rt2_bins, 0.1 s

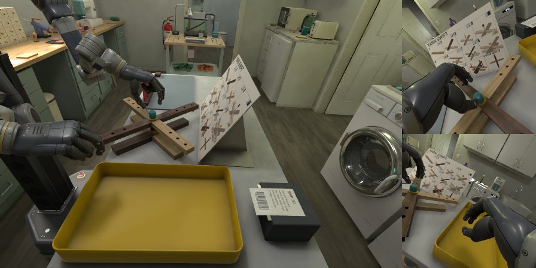R 386 -355 953, 39 34 -86, 88 13 45, 12, tips 15 33 124, 24 60 126, 6 60 125, -10 40 66, -21 39 60. L 476 -85 947, 29 -11 -95, -94 -22 -26, 42, tips 15 -18 124, 24 -75 125, 6 -75 125, -10 -40 65, -21 -39 59. Base. Camera 615 -716 1276, 6 81 -58, 100 -2 6

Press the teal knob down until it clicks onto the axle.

0 128 128 128 128 128 128 222 128 128 128 128 128 128 128 128 128 128 128 128 128 128 128 128 128 128 133 126 128 143 128 128 128 128 128 128 128 128 128 128 128 128 128 128 128 128 128 128
